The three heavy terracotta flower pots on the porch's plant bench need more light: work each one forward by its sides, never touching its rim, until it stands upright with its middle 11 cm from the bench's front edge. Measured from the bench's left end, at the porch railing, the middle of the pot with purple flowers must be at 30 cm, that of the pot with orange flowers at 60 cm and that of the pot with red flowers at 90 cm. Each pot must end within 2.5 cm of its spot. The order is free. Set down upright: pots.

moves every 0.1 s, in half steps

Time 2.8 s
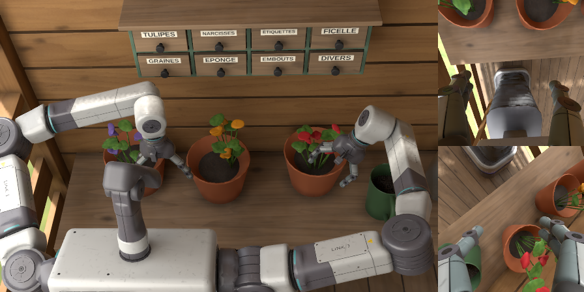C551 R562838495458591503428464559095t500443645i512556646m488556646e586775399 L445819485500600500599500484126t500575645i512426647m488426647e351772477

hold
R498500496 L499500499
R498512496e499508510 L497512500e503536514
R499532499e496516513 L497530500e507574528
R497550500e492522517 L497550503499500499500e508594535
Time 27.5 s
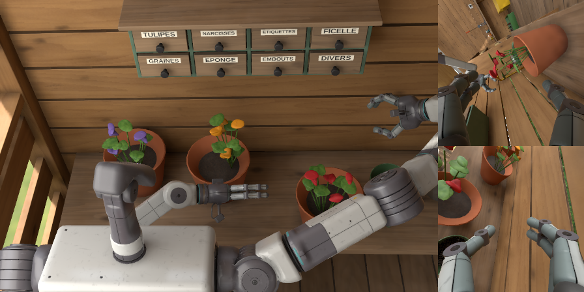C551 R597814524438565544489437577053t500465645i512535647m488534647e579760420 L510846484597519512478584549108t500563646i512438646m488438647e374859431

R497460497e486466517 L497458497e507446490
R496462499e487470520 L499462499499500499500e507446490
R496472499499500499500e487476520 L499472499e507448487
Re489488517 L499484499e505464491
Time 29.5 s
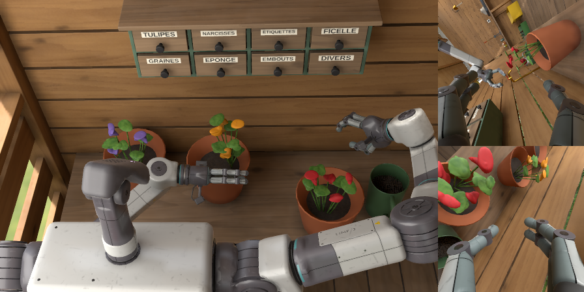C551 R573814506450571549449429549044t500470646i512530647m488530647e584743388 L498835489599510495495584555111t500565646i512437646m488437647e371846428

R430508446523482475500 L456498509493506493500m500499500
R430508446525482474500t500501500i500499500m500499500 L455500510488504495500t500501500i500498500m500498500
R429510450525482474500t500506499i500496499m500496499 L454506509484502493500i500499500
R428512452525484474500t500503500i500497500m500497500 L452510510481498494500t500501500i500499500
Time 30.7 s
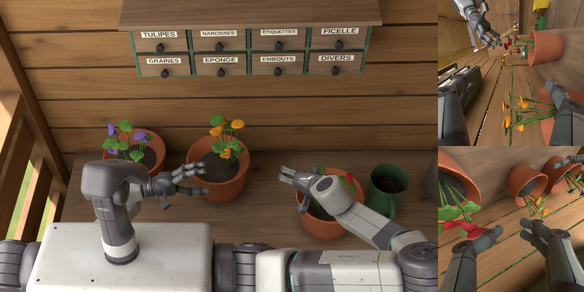C551 R535827485469563571410455500027t500478645i512523646m488522646e582744366 L470846496599496509503600509118t500568645i512433646m488433646e359852411

R465532500514498485500t500505499i500496499m500496499 L472528507469478495500
R466534504512498487500t500500501i500498500m500498500 L475530507467478494500
R472536507509498487500t500503500i500498500m500498500 L476528508469478493500
R475538509508500488500t500498501i500502501m500502501 L479528508470478494500i500499500m500499500
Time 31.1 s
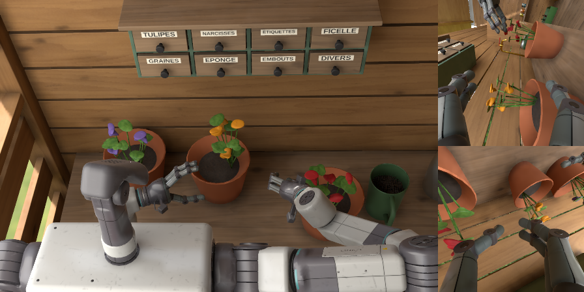C551 R528836486474559577406466494024t500480645i512521646m488521646e585750374 L464853498596496527508598483120t500569645i512432646m488432646e358854402

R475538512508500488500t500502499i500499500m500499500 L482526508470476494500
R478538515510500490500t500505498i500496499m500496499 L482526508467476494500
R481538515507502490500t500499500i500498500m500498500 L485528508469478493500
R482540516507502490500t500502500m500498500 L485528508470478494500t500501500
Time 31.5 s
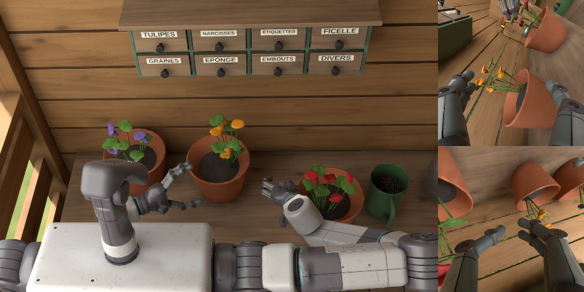C551 R523844489479556580404474493019t500483644i512519646m488519646e588761382 L461859501590500543517592464121t500569645i512431646m488431646e357854396

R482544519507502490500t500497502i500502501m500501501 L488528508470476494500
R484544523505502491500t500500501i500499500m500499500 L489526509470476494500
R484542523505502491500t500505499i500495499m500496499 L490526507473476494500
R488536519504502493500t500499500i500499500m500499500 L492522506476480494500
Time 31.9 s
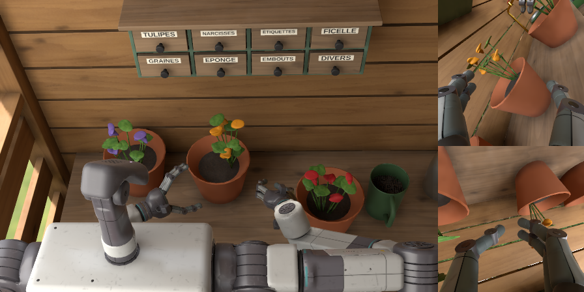C551 R520854494484554583402481493019t500482645i512518646m488518646e588778386 L458866503582507557528581449122t500570645i512431646m488431646e357855392

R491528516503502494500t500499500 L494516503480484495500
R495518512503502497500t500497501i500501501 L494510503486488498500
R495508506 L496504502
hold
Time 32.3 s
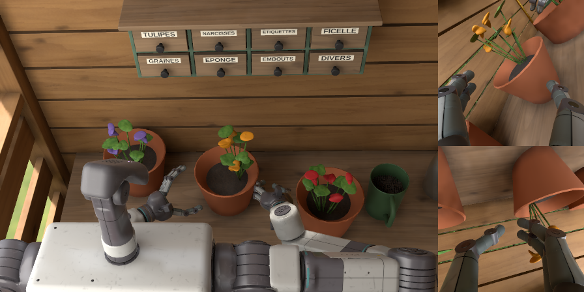C551 R519859497486553584402483494020t500481646i512518647m488518646e587787388 L457869504577512563535575443122t500570645i512431646m488431646e356854393

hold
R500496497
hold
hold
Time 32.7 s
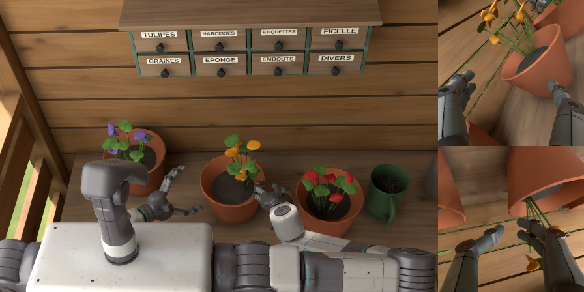C551 R519859497486553584402483494020t500481646i512518647m488518646e587786388 L457869504577512563535575443122t500570645i512431646m488431646e356854393

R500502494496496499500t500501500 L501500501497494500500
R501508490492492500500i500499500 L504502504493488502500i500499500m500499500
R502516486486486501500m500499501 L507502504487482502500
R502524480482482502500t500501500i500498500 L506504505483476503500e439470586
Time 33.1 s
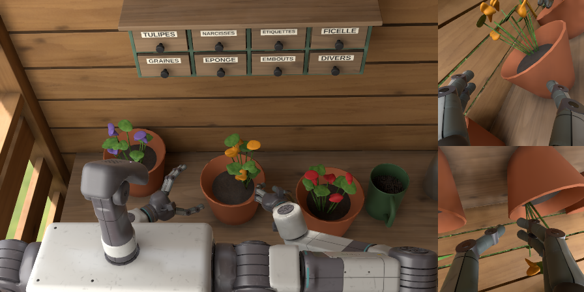C551 R520862495481557580402482490019t500482646i512517647m488518646e588784387 L459870505572516568538572442123t500570645i512430646m488430646e353853397

R501528476480480504500t500504499i500497499m500498499 L503508503480470504500e447466592
R500530473482482502500t500501500i500499500m500499500 L499512501479468502500e478480562
R500532473484484499500t500504499i500497499m500497499 L498514496476470499500e509496528
R501532476487486499500t500501500i500499500m500499500 L497512494474472498500t500501500
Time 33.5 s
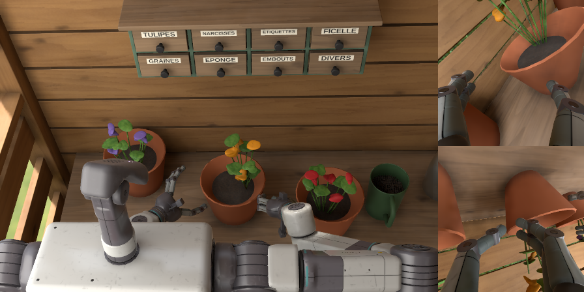C551 R520869490471567568404479480015t500484645i512515646m488516646e588781387 L459873506556528578550564441123t500570645i512430646m488430646e347849410

R499536483491490497500t500503499i500498499m500498499 L497510492472474495500
R500542494496494496500t500507497i500495498m500495498 L497510492470476494500
R499548513504498493500t500501500i500500501m500499500 L497508492469480490500
R503556532511504491500t500504498i500497499m500496499 L498508493466484487500i500499500m500499500
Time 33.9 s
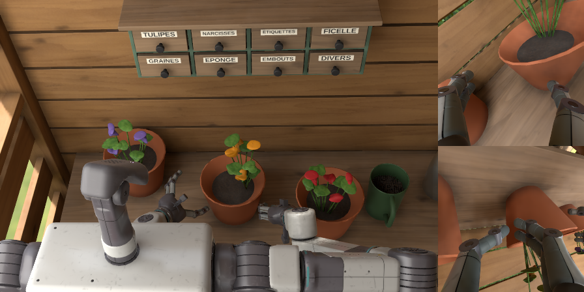C551 R520878489469570565405481475006t500489643i512512645m488512645e587787388 L458875505544542579563548439124t500571645i512430646m488430646e352851409

R503562555517510491500t500498502i500501501m500501501 L501506496467492486500e506498517
R504562572519514491500t500501500i500498499m500499500 L507502498470498486500
R506558579521516489500t500507497i500494498m500495498 L507502501473502488500
R507554580521516489500t500499501i500501501m500501501 L511498502477504489500
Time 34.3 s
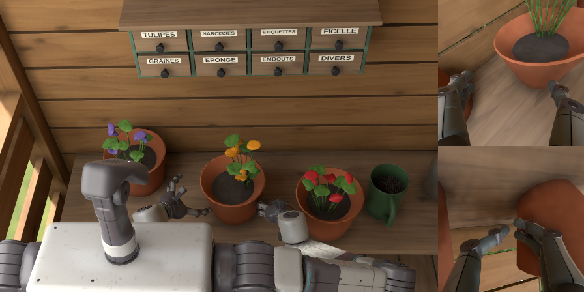C551 R521890501478564574403489480006t500489644i512512645m488512646e580809391 L459877504546554571568529433125t500571645i512429646m488429646e352850412

R507548578519516491500t500505498i500496499m500496499 L510498504481506491500
R504544575518516492500t500505498i500496499m500496499 L512498505486506492500
R500536568515514492500t500509497i500493498m500494498 L509498505487506493500
R498528564512512492500t500494503i500503502m500505503 L507500507488506495500
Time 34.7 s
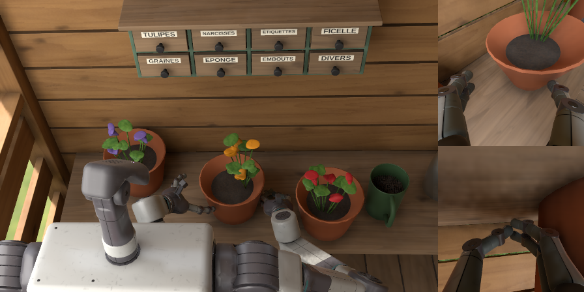C551 R524901519491553585400498491000t500496642i512506644m488505644e566828394 L463878505553560560567515427125t500571645i512429646m488429646e352848417

R496514551507508496500m500508504 L502510515494512497500
R497504538m500509503 L499524524497520500500
R496498534501502499500m500507502 L498536534499528499500e478462562
R491496539m500506501 L501542540499532499500e481452576
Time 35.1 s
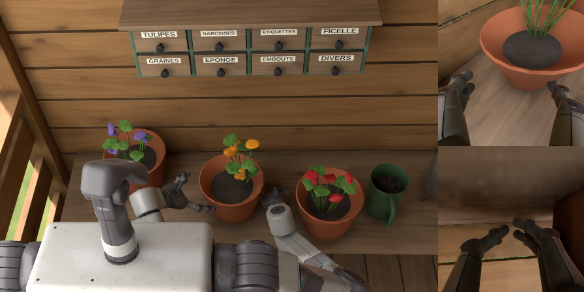C551 R524904529495550586400500494006t500488645i512511646m488512647e559834399 L463883510561561551557511418126t500572645i512429646m488429646e349844425

R489494539 L504546542500534500500
R487494534m500503500 L511542538500532500500t500499501
R486494530m500501500 L515536533500526500500
R482494525 L519528529500522500500t500496502
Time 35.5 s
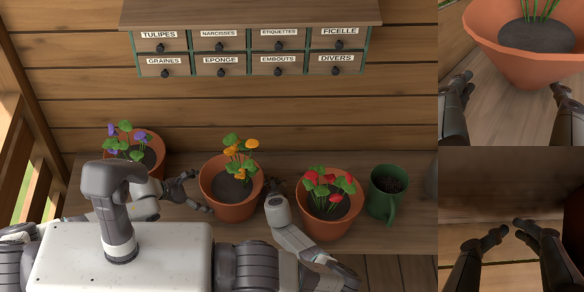C551 R522904536495550586400500494008t500488645i512511647m488514647e555836405 L466892517571561535537511408126t500576644i512429646m488429646e349833441

R481492518m500499500 L523520522503516500500t500494503
R479494508 L525510515503510500500t500492503
R478494491m500498499 L527506498t500489505
R478494474m500498499 L528498482t500487505
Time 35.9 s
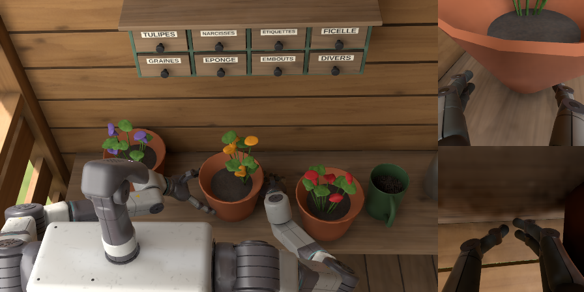C551 R522904538493550586400499493007t500488645i512511647m488512647e554836406 L469896519574561528527511404126t500579643i512429646m488429646e353826449

R483494454 L531496461t500486505
R488494437m500501500e524492465 L531490447t500487504
R495494427e527490457 L533490438t500488504e508544456
R499494425m500505501e524488454 L530490435e508542456
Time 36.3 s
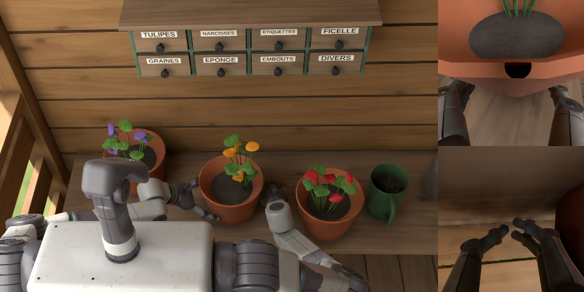C551 R522904529493550586400499493004t500488645i512511647m488507645e559834399 L473897510574562528527511404124t500569646i512426645m488429646e352833443

R503494432m500506502e521488457 L525492435t500494502i500504502e507538454
R505494442m500507502 L525492438t500498500i500512505e507534457
R505494453 L525490447t500506498i500518508e509524470
R503494470m500506501 L521490462t500508497i500522509e507514484
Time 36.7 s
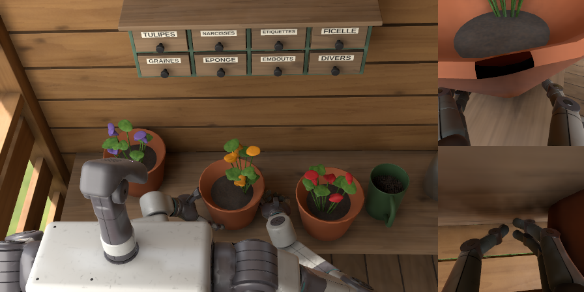C551 R524904517495550586400500494006t500488645i512511647m488511647e564831391 L475897501573562531531510405126t500564648i512413639m488428646e352839435

R501496484m500505501 L519492474t500507498i500527511m500501501e508506497
R500496492 L519492482i500531511e509500505
Li500534511e509496508
L516490485i500536511
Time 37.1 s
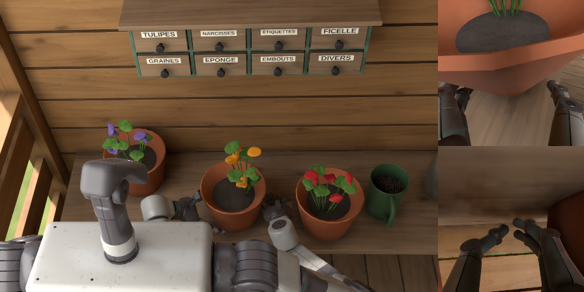C551 R525904516495550586400500495006t500488645i512511647m488512647e564831390 L476897499573561531532510406126t500571646i512416641m488429647e352840433

Li500537510
Li500538510
Li500539509
Li500539509
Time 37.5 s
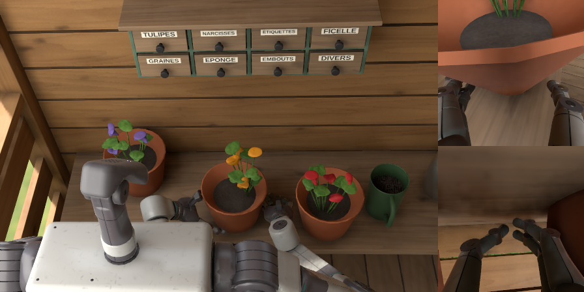C551 R526904515495550586400500494005t500488645i512511647m488510647e564831389 L475897499572561532533511406126t500571646i512422644m488429647e352840433

R490494499 Li500540508
R488494495m500507501 L519492480i500540508
R490496490 L522494474i500540507
R490496485m500508501 L523494467i500540507
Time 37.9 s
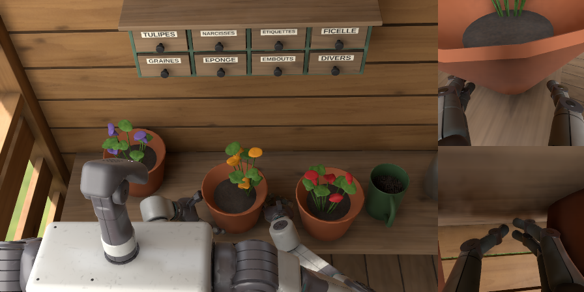C551 R526904515495550587400500494005t500488645i512511647m488509646e565830389 L475896499572561533533511406126t500571646i512425645m488429647e352841432

R489494479m500509501 L524494462i500541507
R488494475 L524494460i500542507
R488494475m500510501 L524492460i500543507
R487496479m500512502 L523494464i500544507
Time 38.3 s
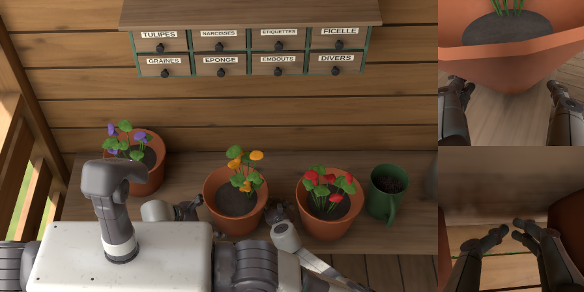C551 R527904512495550586400500495004t500488645i512511647m488507645e566829387 L476896495572561533533512406126t500571646i512425645m488429647e352843429

R485496484 L523494469i500545507
Rm500513503 L523494475i500545506
Rm500514503 Li500546506
Rm500514503 L522494479
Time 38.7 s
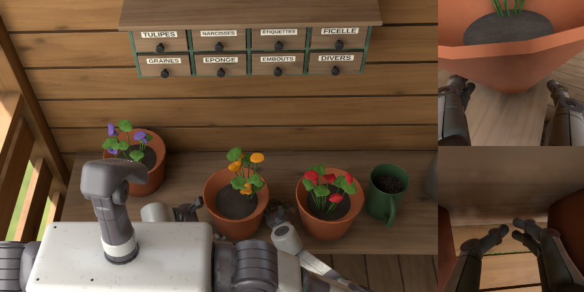C551 R527904510495550586400499494005t500488645i512511647m488508646e566829386 L476896494572561533533512406126t500571646i512426646m488429647e352843427

R483494495m500514502 Li500546505
Rm500514502
Rm500515502
Li500544505
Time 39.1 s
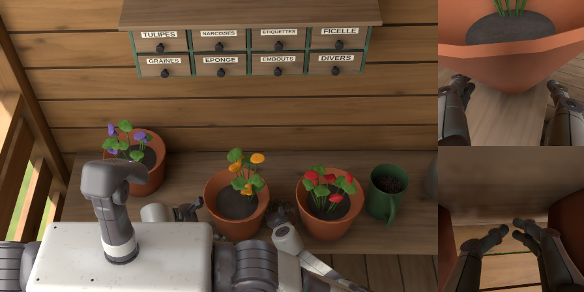C551 R527904510494550586400499494005t500488645i512511647m488509646e567829385 L476896493572561534534512407124t500571646i512430646m488429647e352843427

hold
Rm500516502 Li500543504
hold
Li500541504
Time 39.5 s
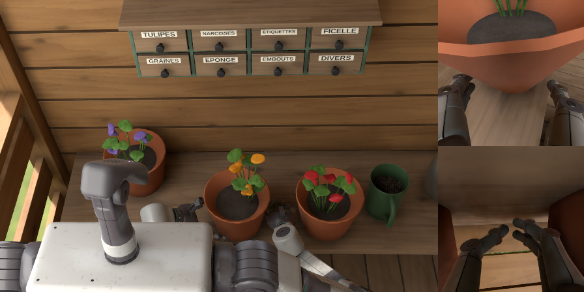C551 R528904510494550586400499493005t500488645i512511647m488510646e567829385 L476896493572561534534512407123t500571646i512432647m488429647e352844427

Rm500516502
Rm500517502 Li500540504
R482494499 L518496484i500539504
R486494501 L511496485i500538504
R491494495 L498496490i500537504
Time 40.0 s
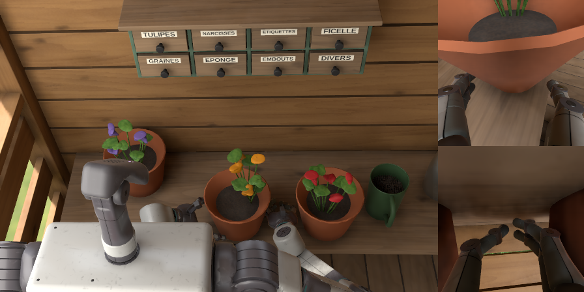C551 R528904510494550586400499493006t500488645i512511647m488511647e567828385 L475896493572561534533512407122t500571646i512434648m488429647e351843427

R498494485501506499500 L484496493497506500500i500534504
R502494472501508499500 L474498495497500500500i500529503
R504492460500510497500m500508501 L470496497500494500500i500517501
R505492450499510499500m500504500 L471494487500490500500i500505500
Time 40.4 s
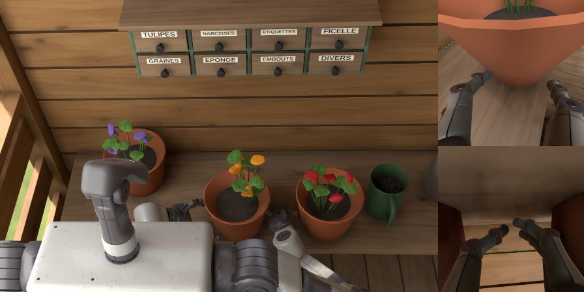C551 R530904506498550587400500497011t500488645i512511647m488522648e568827382 L470896494572561534535511407108t500571646i512462652m488429647e347843425

R504494443500510500500m500501500 L476494473500486500500i500482498
R501496441500510500500m500496500 L482496464497482500500i500470496
R497498442500510500500m500490499 L486494462496478502500i500472495
R491496456499504501500m500489499e511486485 L489488471489478503500i500482496
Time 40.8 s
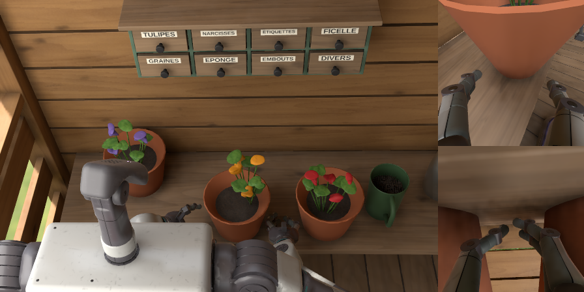C551 R530904494503550586400499504010t500488645i512511647m488519648e570824376 L466895487567562542546510412120t500571646i512438650m488429647e346848413

R489496473496498504500 L494484480480480504500i500491497
R490496485495496506500m500496499 L495480490475480504500e514502505
R487496485495496509500 L497478492470478505500i500499499e517502511
R485494484496494507500 L495476490469478507500e523504511
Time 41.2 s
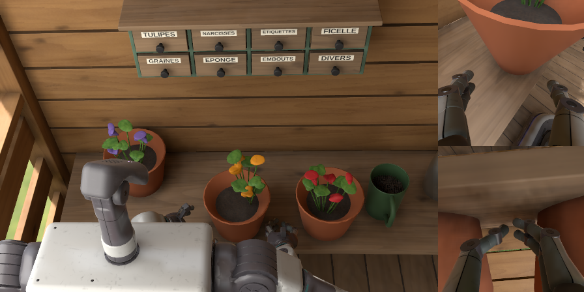C551 R528904490501553585400496503007t500488645i512511647m488512647e572821375 L465893485560569541557499418124t500571646i512430647m488429647e349849412

R482496484496494507500 L495478487469478507500t500499500e526506508
R482496484495494509500 L492478488470478505500t500497501i500502501m500502501e526504508
R484496482495494509500 L491480489470476505500t500500499i500499500m500501500e526504508
R484496482496494507500 L492480488469478504500i500500499
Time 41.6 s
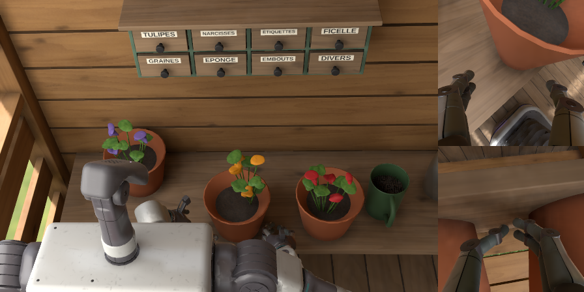C551 R525904486493556583401489499006t500488645i512511647m488511647e574818374 L463889482549581532572483432122t500570646i512431647m488430647e354850413

R482496484496494507500t500499500i500501500m500501500 L492480488468478505500t500500499i500500499
R481496485493494507500 L490480488468478505500t500498501i500501500
R480496484493494507500 L490480488470478505500t500499500m500501499
R478496482496494507500 L491482486469478504500
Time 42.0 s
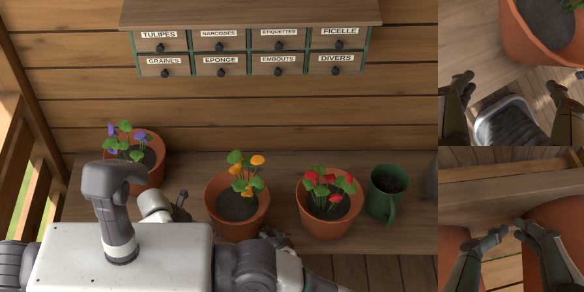C551 R521904483486559580401484495008t500487645i512512647m488512647e575816374 L462885480542588520582472450121t500569646i512431647m488431647e360851414

R478496482496494507500t500499500i500501500 L488484486469478504500i500501500
R477496484495494509500 L487484485469478504500
R477496484495494509500i500501500m500501500 L484484485469478504500t500499500m500501500
R474496484495494509500 L482486484470478502500i500501500e517502502
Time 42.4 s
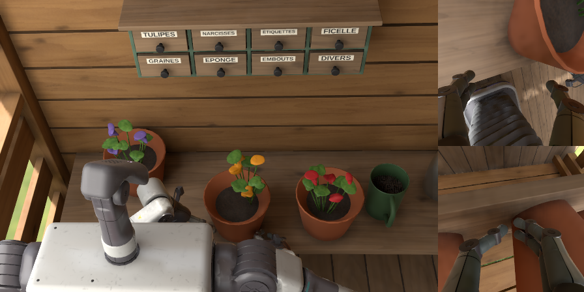C551 R517904480480560577403478492009t500486645i512512647m488512647e576815373 L460883477538592508589466469120t500569645i512432647m488432646e365852414

R472496483496494507500 L480486484469476501500e516502501
R470498483496494507500 L480488484468478503500
R467498483495494509500t500499500i500501500m500501500 L478488482468478503500t500499500i500501500m500501500
R464498483495494509500 L474490481470478502500t500497501i500502501m500503501
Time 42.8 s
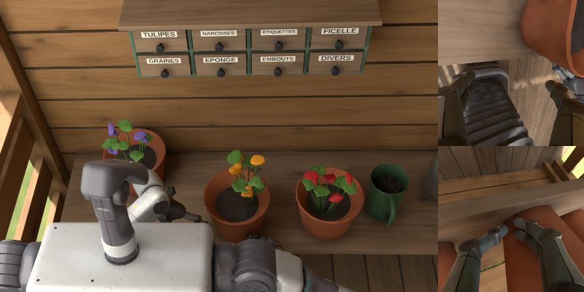C551 R510904476473562574405472488010t500486645i512513647m488513647e576815373 L455880473537592490593463495118t500568645i512433647m488433646e369853413

R463498484496494507500t500499500i500501500m500501500 L470492483472478501500t500499500i500501500m500502500
R454498485496494507500t500499500i500501500m500501500 L463494482469476501500t500498501i500502501m500503501
R447498486496494507500t500499500i500501500 L458496480469478498500t500501500i500499500m500501500
R430498493496494507500t500499500i500502500m500504501 L443502482470480497500t500499500i500501500m500501500
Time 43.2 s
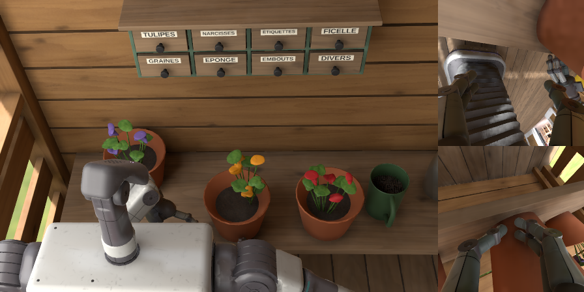C551 R501904473466562571407466485012t500485645i512514647m488513646e575817373 L448879469539589477591464519114t500566646i512434647m488436647e370854408

R414500496496494507500t500499500 L423508486473480494500t500491501i500507501m500507501
R401498509t500498500i500502500m500502500 L407516500484490491500t500498500i500501500m500502500e451500471
R396500521501500499500i500501500 L397522516499504486500t500497500i500501500m500503500
R408500532504502496500t500498500i500502500m500502500 L403524530514516485500t500490501i500507501m500508501
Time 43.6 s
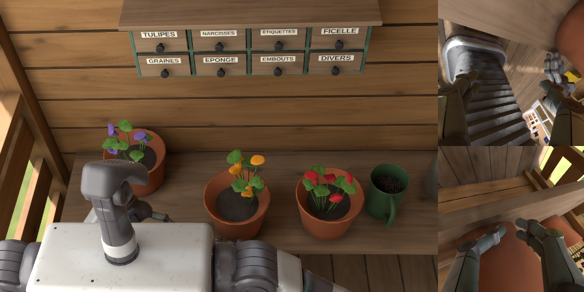C551 R481904475463562569408463484016t500483645i512516647m488516647e568827380 L430883469547583470587461529107t500562646i512437648m488439647e361854402

R423500535504504493500i500501500m500501500 L417524540521522487500t500500499i500501499m500500499e434486507
R442496536504506493500 L435518543525524488500i500498499e440482518
R453496536505506494500i500501500m500501500 L444514543527524489500t500499500i500500499m500501500e451482517
R468498528505504494500 L462510532521518492500t500501500i500500499m500499500
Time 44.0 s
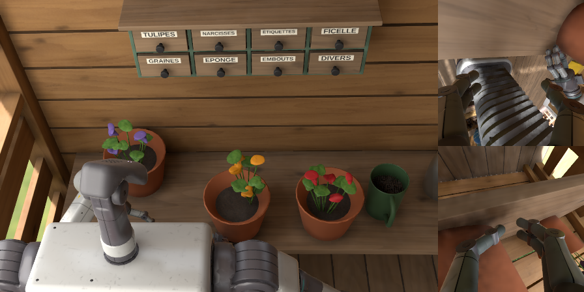C551 R469905482467561572407467486018t500482645i512517647m488517647e558837387 L417887476550583475586451510104t500561646i512439647m488441647e349851404

R477498519504502496500 L473506524515514495500m500499500
R489498509 L485502513508508497500
L495498506
hold
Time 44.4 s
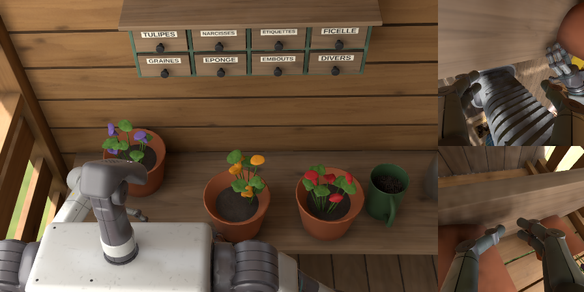C551 R465905486470561574406470486019t500482645i512518647m488518647e554840389 L412888481551583478585447498103t500561646i512440646m488440647e346850405

hold
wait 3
R503498500 L501500499
R504500501
hold
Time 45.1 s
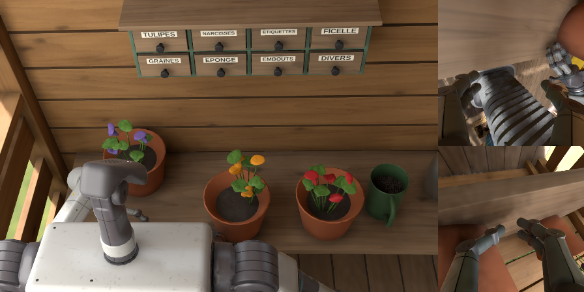C551 R466905486470561574406470486019t500482645i512518647m488518647e554839389 L412889481551583478585447498104t500561646i512439646m488440647e346850405

hold
hold
R493496504501502499500e495504512 L492500506506504500500i500501500
R486496512503502497500t500499500 L484502518511510497500
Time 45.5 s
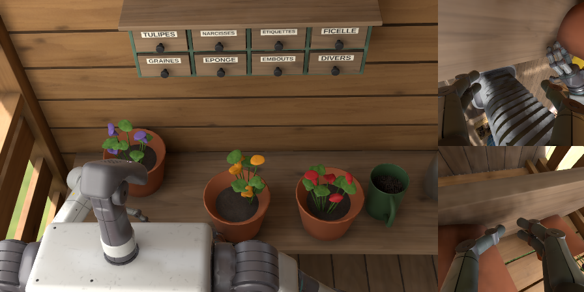C551 R465905487471560574405470487019t500482645i512518647m488518647e554840389 L411889482551584479585447495103t500561646i512440646m488440647e346850405

R478496523505504494500 L473504529517516494500t500500499i500501500m500501500
R474496531505506491500 L466506539524522492500m500500499
R472494536505506491500 L462508547527526492500t500496500i500504500m500503500
R474496539505504491500t500499500i500501500m500501500 L462508552528526491500t500499500i500501500m500501500
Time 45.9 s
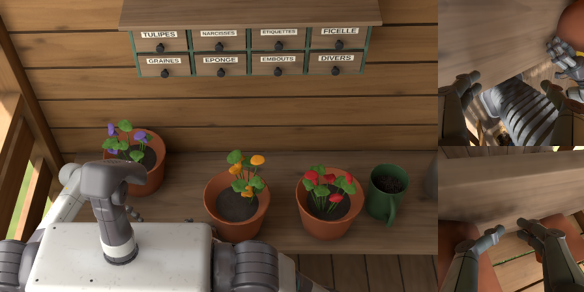C551 R460904494477559577403476489020t500481645i512518647m488518647e547844393 L404891491552584484579445473100t500559645i512442646m488442646e342848409

R474498536507504493500 L464508551527526492500
R474496536507506493500 L465506552529526492500i500500501
R477494536505506491500 L468504552528528493500i500501500
R479494538505506491500i500501500m500501500 L468504552530528495500i500501500m500501500
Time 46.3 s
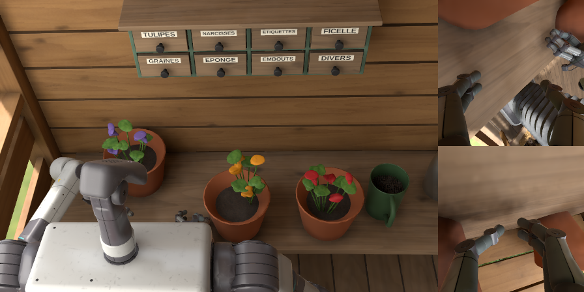C551 R455904502483557581402483492021t500480645i512519647m488518647e539848398 L397893503555583490568449447100t500560645i512442647m488442646e340845414

R480496536507506493500 L471504555530526495500t500496500i500503500m500504500
R483496536507506493500 L472504553528526493500t500499500i500500499m500501500
R483496536505506491500 L471502555528528493500i500499500
R483496536505506491500 L471502555530528495500i500499500
